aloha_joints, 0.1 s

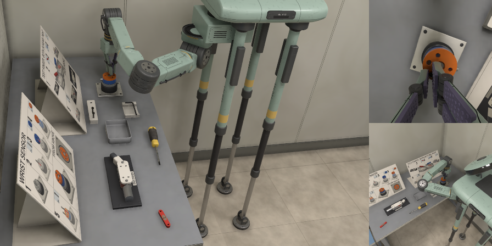R joints -47 94 71 129 74 102 167, 563 -108 100, 0 0 -100, 95 31 0, 5. Torso joints 588. Base. Camera 815 1570 1075, -28 -76 -59, -96 27 11
[-0.814, 1.646, 1.246, 2.250, 1.300, 1.773, 2.921, 0.04, 0.588, 0.000, 0.000, 0.000]

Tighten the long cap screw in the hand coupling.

[-0.815, 1.646, 1.246, 2.249, 1.300, 1.772, 2.917, 0.05, 0.588, 0.000, 0.000, 0.000]
